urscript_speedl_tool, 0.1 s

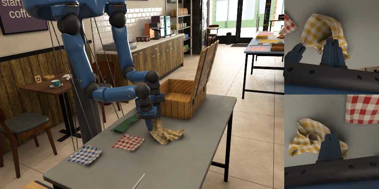R 2 576 1040, 12 99 11, -95 8 31, 2. L 53 549 1136, 9 96 -25, 90 2 43, 2. Base. Camera 1451, -3 34 94, 100 7 0

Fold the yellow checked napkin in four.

speedl(in_tool([-0.002, 0.003, -0.060, 0.17, 0.06, 0.15]), a=5) # right
rq_move(255) # right
speedl(in_tool([-0.001, 0.033, -0.029, -0.14, 0.08, -0.55]), a=5) # left
rq_move(255) # left
set_base([0.000, 0.000, 0.00])
